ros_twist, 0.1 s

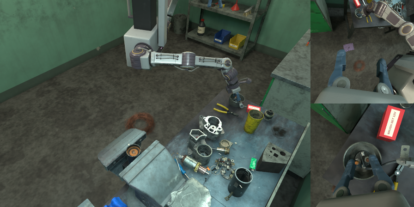R 604 -80 49, 41 10 -91, 43 -90 10, 31. L 364 231 452, 21 -51 -84, -73 -65 21, 72. Base. Camera 446 -1150 919, -23 68 -69, 95 31 -1

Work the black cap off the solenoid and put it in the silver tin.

right_twist: {linear: {x: 0.000, y: 0.000, z: 0.000}, angular: {x: 0.00, y: 0.00, z: 0.00}}
right_gripper: {position: 0.041}
left_twist: {linear: {x: 0.000, y: 0.000, z: 0.000}, angular: {x: 0.00, y: 0.00, z: 0.00}}
left_gripper: {position: 0.072}
cmd_vel: {linear: {x: 0.000, y: 0.000}, angular: {z: 0.00}}
